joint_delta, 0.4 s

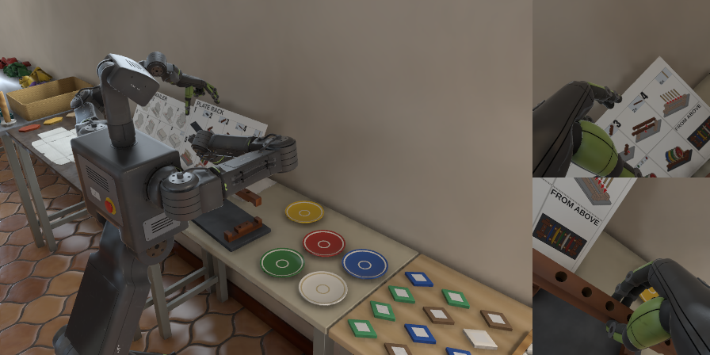R joints 90 6 -98 110 -128 95 -71, 415 65 142, 0 0 -100, 100 -7 0, 20, tips 15 29 124, 24 63 125, 7 63 125, -10 42 56, -22 42 51. L joints 89 72 -59 116 80 -75 30, 478 292 347, 17 -5 -98, -95 25 -18, 96, tips 15 12 123, 23 -106 124, 6 -106 125, -10 -40 66, -21 -39 60. Torso joints 470. Base. Camera -494 -1107 998, 59 64 -49, 73 -69 -3

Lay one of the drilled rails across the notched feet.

R476436482461486507534485t501512497i499495499m500494498r500500500l500500500 L501498500501499499502500t500500500i499500500r500500501l500500500 B500500500
